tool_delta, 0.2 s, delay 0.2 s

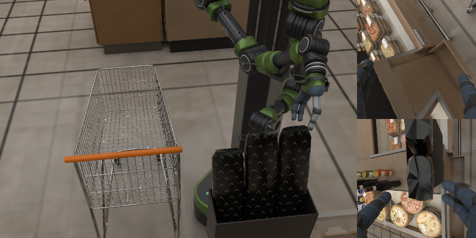R 379 871 911, -21 86 -46, -14 44 89, 80, tips 0 -49 146, 12 48 147, -12 48 147. L 258 1336 1101, -38 80 -46, 50 60 62, 126, tips 0 75 145, 12 -74 147, -12 -74 147. Camera 2346, -1 68 73, 100 2 0

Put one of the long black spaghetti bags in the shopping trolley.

R500504552500501502488t500507500i500493500m500493500 L500500500500500500500
